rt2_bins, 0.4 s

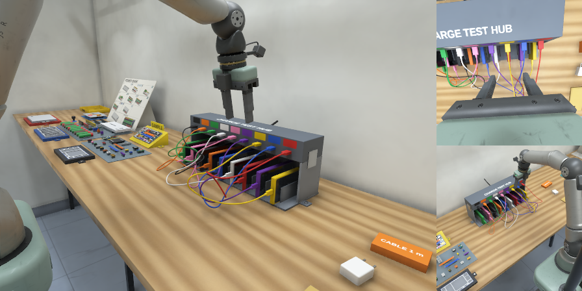R 584 -104 224, 19 0 -98, 0 -100 0, 60. Base. Camera 89 -596 344, 63 73 -28, 76 -65 1

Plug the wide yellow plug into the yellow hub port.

0 127 128 128 128 127 128 116 128 128 128
